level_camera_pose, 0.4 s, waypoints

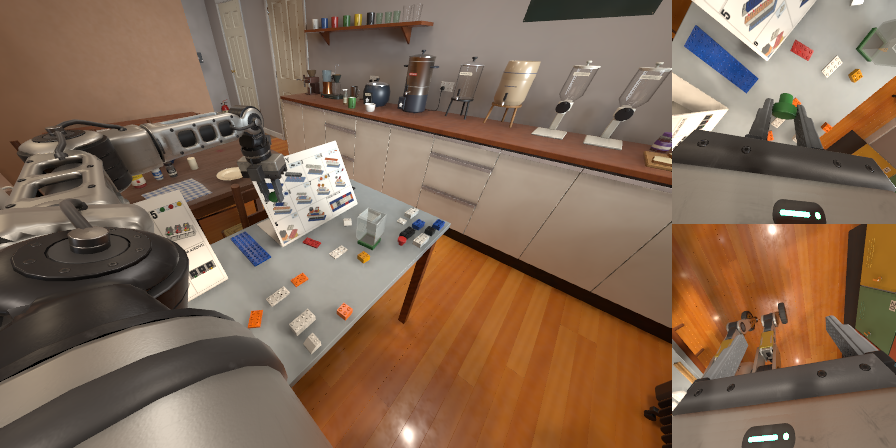R 347 319 -106, 0 100 0, 71 0 -71, 110. L -178 333 555, 13 99 6, 96 -11 -26, 30. Base. Head 45 38. Camera 579, 0 61 79, 100 0 0
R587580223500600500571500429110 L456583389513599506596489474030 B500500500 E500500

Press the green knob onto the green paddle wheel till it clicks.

L456583389512599506596489474000 B501500525
